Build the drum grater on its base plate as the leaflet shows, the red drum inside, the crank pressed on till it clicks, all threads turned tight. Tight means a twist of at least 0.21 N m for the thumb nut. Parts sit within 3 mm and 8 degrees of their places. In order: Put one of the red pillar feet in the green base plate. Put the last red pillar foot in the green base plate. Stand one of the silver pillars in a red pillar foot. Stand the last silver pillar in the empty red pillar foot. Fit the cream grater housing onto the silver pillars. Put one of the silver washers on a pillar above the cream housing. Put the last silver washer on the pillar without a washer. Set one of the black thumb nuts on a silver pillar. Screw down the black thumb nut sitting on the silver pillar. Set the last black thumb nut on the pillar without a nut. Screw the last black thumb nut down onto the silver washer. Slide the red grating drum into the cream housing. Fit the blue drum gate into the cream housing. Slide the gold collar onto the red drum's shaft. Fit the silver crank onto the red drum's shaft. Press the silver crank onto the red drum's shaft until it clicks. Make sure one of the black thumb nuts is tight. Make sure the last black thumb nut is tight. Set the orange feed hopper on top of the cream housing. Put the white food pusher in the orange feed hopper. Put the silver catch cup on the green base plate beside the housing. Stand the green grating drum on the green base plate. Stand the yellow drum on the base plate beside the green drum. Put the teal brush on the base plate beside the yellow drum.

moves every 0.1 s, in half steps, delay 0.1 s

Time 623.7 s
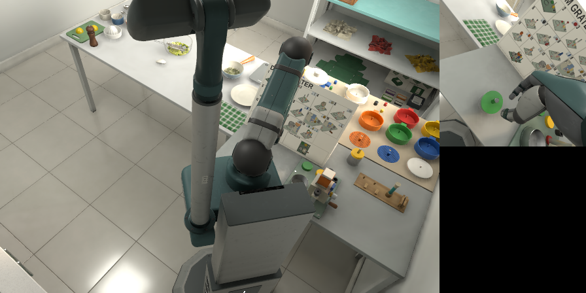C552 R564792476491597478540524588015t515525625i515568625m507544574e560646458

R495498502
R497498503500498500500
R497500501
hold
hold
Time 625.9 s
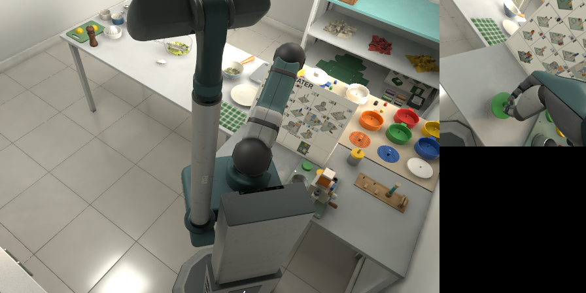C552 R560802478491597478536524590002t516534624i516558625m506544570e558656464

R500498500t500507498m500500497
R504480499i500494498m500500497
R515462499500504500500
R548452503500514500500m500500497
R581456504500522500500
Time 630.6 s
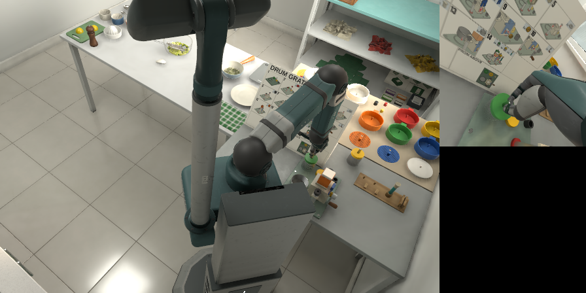C552 R624799481490599494576511564001t516536624i516559625m507545562e589660445

Rt500501500i500498500
Rt500499500i500501500
R500500500t500497500i500503500
hold
hold
Rt500498500i499502500m500499503
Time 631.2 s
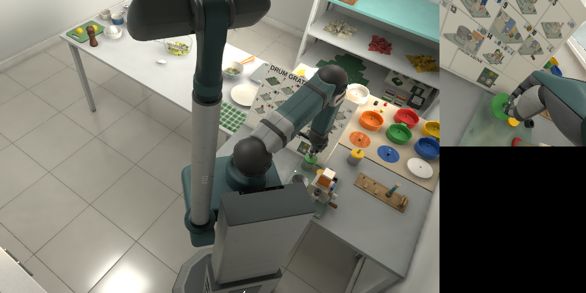C552 R624799481490599494576511564005t515533624i516561625m507545562e589660445

Rt500498500m500499504
Rt500498501m500499508
Rt500498501i500501501m500500505
Rm500500503
R500496500m500500502
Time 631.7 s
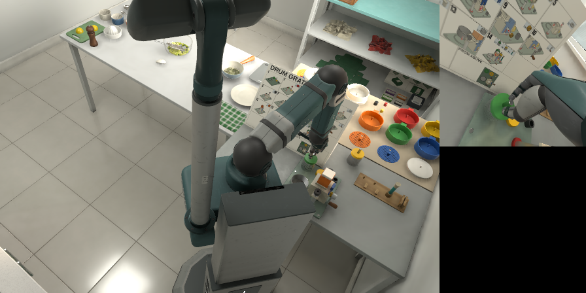C552 R624799481490599494576511564009t515530625i515564625m507544569e589660445

R500478500
R504458501t500496500i500504500m499500502
R518452502m499500502
R540458506501504498500m500500502
R572472512501508496500m500500502
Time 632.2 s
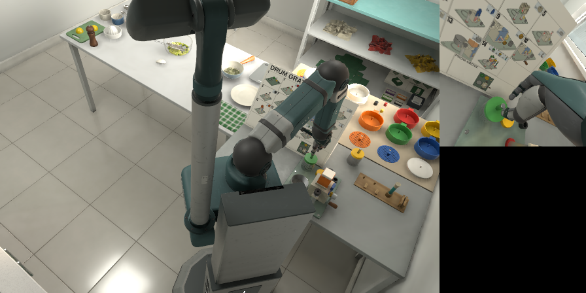C552 R626791482491599494576511564014t515526625i515567626m506544572e587655443

R598486517501510496500m500500502
R612498520501510496500
R616504519502508494500
R616508519503508492500
R617512517505508493500
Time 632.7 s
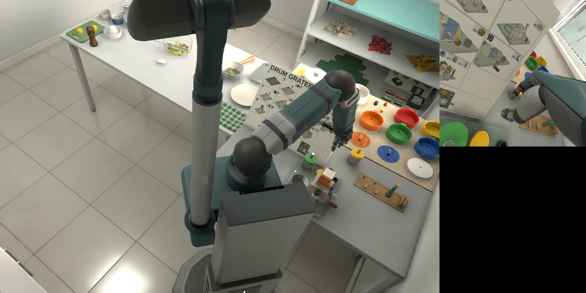C552 R653789487494600496581507558015t515526625i515568626m506543574e593661439

R617512517503508492500
R615512519503506492500
R603508516503506492500
R584506514
R559502509501502496500
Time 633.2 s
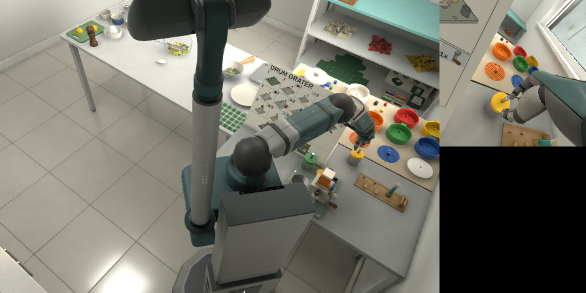C552 R681792491498600499585502553015t515526625i515568626m506543574e601681437

R535502504501502496500
R518500502
R508500501
hold
hold
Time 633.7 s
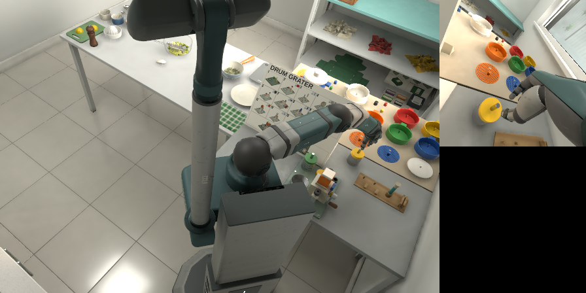C552 R688792492500600500585501552015t515526625i515568626m506543574e602692436

hold
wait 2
R493514508500498500500
R488528515
R489542513500498500500
R494548504t500506500i500493500
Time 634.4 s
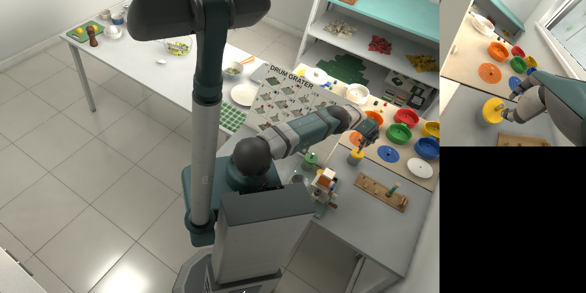C552 R687796494500600500585500553015t515526625i515568626m506543574e602694437

R498536499
R501518498t500506500
Rt500505499i500494498
Rt500501500i500499500
hold
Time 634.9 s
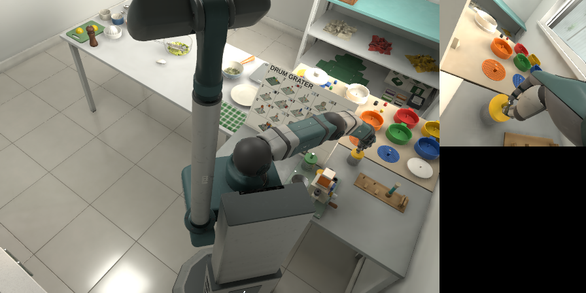C552 R686802494500600500585500553004t515533624i516560625m506543574e601702437

Rt500504500i500496500
Rt500505500i501494500
Rt500506500i501494500
Rt500502499i500498499
Rt501506497i501494497m500500498
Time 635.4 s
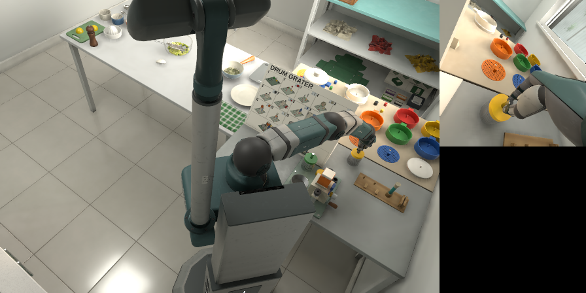C552 R687802494500600500585500553001t515534625i516558627m506544574e601702437

Rt501508497i501493497m500500497
Rt501509498i501492498
Rm500500497
Rm500500497
Rm500500497
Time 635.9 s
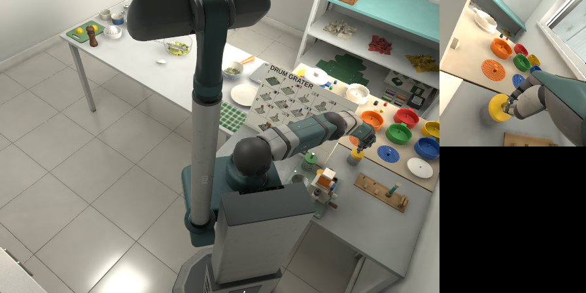C552 R686802494500600500585500553000t515535625i516557626m506544570e601702437

Rt501508497i502492497m500500497
R498488499m500500497
R494466498m500500497
R476446489
R449434475m500500497
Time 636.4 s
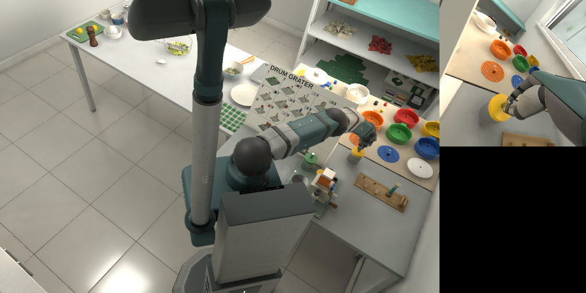C552 R686798494500600500585500553000t515535624i517557626m506544566e601697437

R423434459500498500500
R405444450
R396458447m500501499
R390470445
R390486445499498502500
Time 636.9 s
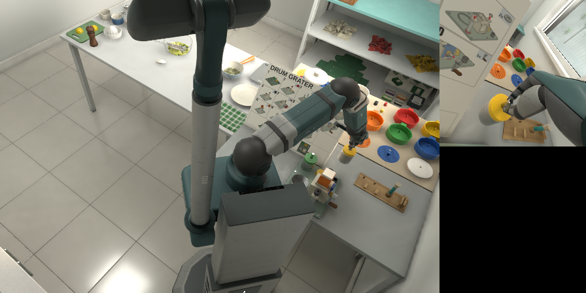C552 R664784483501600501584499554000t515535624i517557626m506544563e597664436

R392504446
R406524453499498502500
R430542464
R457548478
R480542491
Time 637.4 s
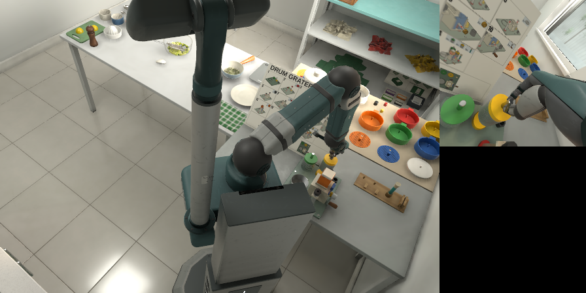C552 R641789471500600501584499555001t515535624i517557626m506545563e593653434

R492526497
R498514499
hold
hold
hold
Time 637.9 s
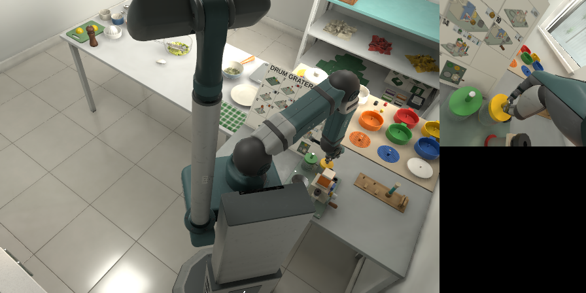C552 R639794470500600500584500555001t515535624i517557626m506545563e595657436

hold
R500500500
hold
hold
hold
R498502499501498496500
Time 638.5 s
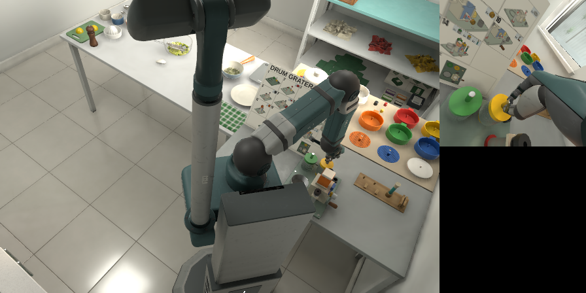C552 R639794470500600500584500555001t515535624i517557626m506545563e595657436

R498506499500496494500t502508498i500492497
R498508499
R500508500
R500510500
R500510500
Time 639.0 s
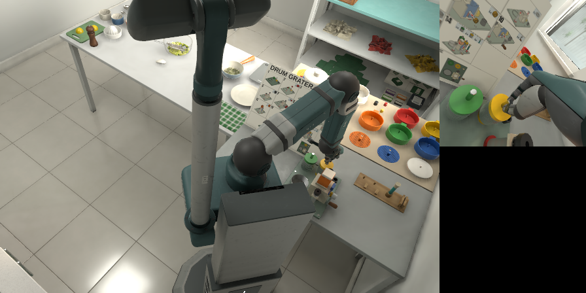C552 R639795470503600501582497556001t516535624i516557625m506545563e595659436

R498512499
R498512499
R500508500
hold
hold
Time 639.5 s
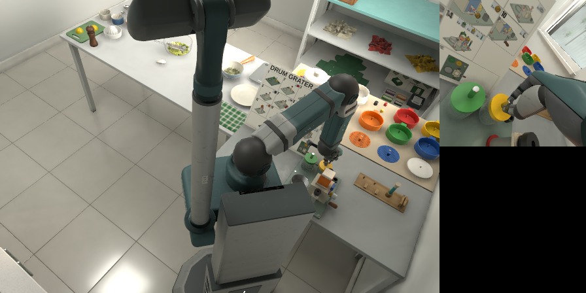C552 R639798470503600501583498556001t516535624i516557625m506545563e596662437

hold
R499500502499500502500
R499502502499500504500
hold
R500504500t500506498i501494498
Rt500502499i500498499
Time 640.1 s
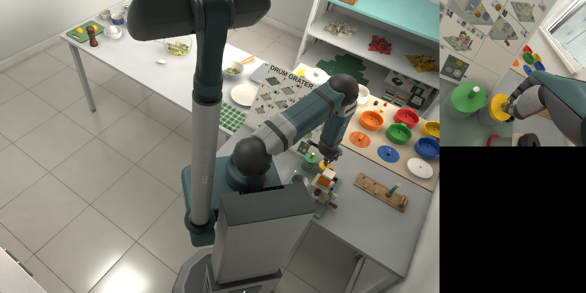C552 R639799470501600500583499556001t516535624i516557625m506545563e596662437

Rt500499500i500501500
Rt500497500i499503500
Rt500495500i499505500
Rt499494500i499506500m500498503
Rt499497500m500499504
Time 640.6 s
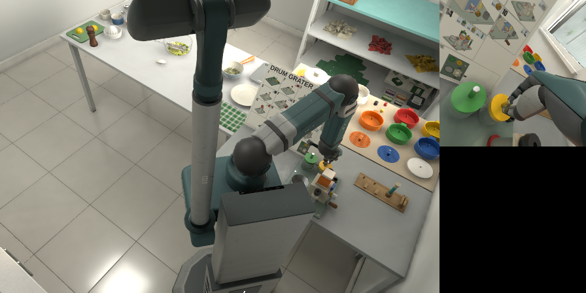C552 R639799470501600500583499556005t516532624i516560625m506545563e596662437

Ri500502500m500499508
hold
Rm500500503
Rm500500502
Rm500500502
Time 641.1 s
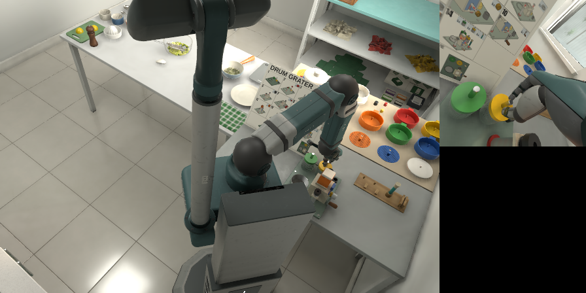C552 R639799470501600500583499556009t515529624i515564625m507543572e596662437

hold
R500498500m500500502
R500482500m500500502
R503464497500502500500t500494500i500506500
R521464490502508501500t500492500i500508500
R543474482506516502500
R573486469509526503500
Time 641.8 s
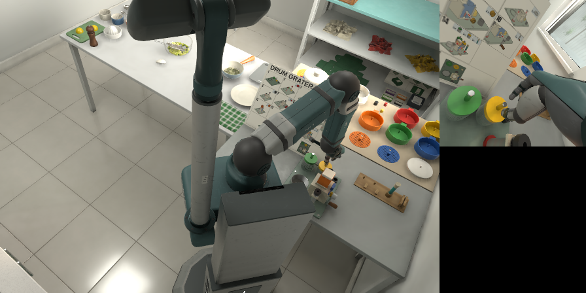C552 R641794469501600501584499554015t515525624i515568625m507543574e595658435

R596492459511534504500
R607498452513536505500
R610500451514538503500
R608502448516536504500
R610502449515536501500
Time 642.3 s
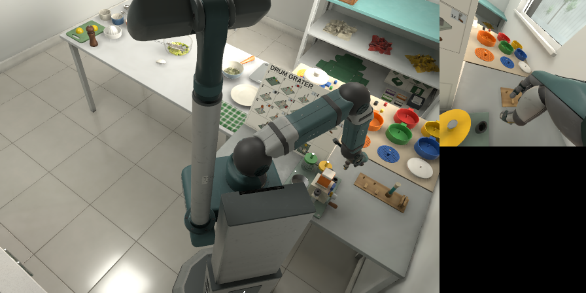C552 R664792460498599511596498528021t515521624i515572626m507543574e602662426

R610502449515534501500
R610502449515534501500
R608502448515532499500
R606502449515530499500
R596502454513528498500
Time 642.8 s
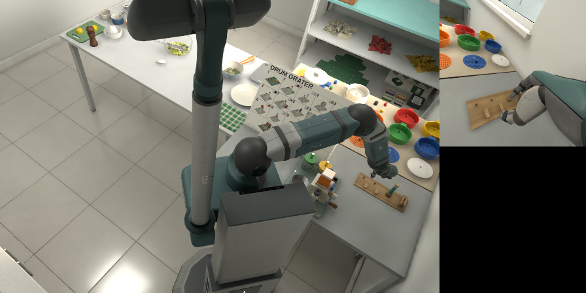C552 R693792448502597525600499498021t515521624i515572626m507543574e609674416

R580502461511522500500
R553502472509514499500
R531500484505510498500
R516498491
R508498495
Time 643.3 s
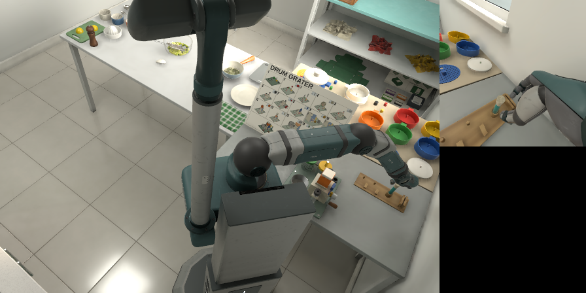C552 R711793440506594533598500480021t515521624i515572626m507543574e612687411

R503500497500500500500
hold
hold
hold
hold
R507508509
